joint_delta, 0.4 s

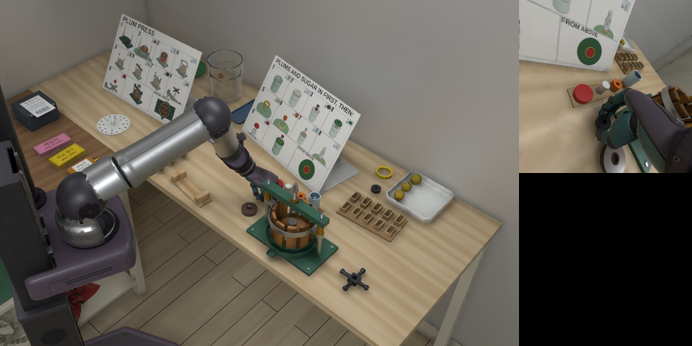R joints -4 73 30 84 77 -50 -52, 614 163 20, 0 1 -100, 86 -51 0, 24, tips 14 25 124, 24 63 126, 6 65 125, -9 40 61, -21 40 55. Torso joints 747. Base. Camera 7 -1048 1391, 32 66 -68, 90 -43 1

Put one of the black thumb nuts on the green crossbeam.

R549369551579568492404485t503518495i498490497m500492497r500501496l500501497 B500500500
